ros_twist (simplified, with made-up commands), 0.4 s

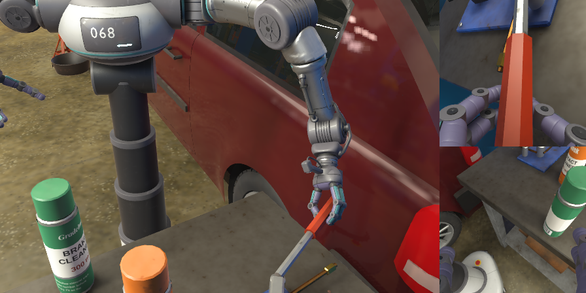R 279 -137 1141, 28 69 -66, 93 -36 2, 83, tips 0 -50 96, 8 49 97, -8 49 97. L 399 375 954, 77 -17 -62, -59 -55 -59, 9, tips 0 13 95, 8 -11 97, -8 -4 94. Camera 922 135 1448, -84 8 -53, 10 100 0

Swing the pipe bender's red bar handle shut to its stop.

right_twist: {linear: {x: 0.001, y: 0.001, z: 0.000}, angular: {x: 0.00, y: 0.00, z: 0.00}}
right_gripper: {position: 0.083}
right_thumb: {thumb_x: 0.000, thumb_y: 0.000, thumb_z: 0.000}
right_index: {index_x: 0.000, index_y: 0.000, index_z: 0.000}
right_middle: {middle_x: 0.000, middle_y: 0.000, middle_z: 0.000}
left_twist: {linear: {x: -0.041, y: -0.068, z: 0.001}, angular: {x: -0.17, y: 0.02, z: 0.33}}
left_gripper: {position: 0.000}
left_thumb: {thumb_x: 0.000, thumb_y: -0.016, thumb_z: -0.005}
left_index: {index_x: 0.000, index_y: 0.023, index_z: -0.013}
left_middle: {middle_x: 0.000, middle_y: 0.018, middle_z: -0.008}
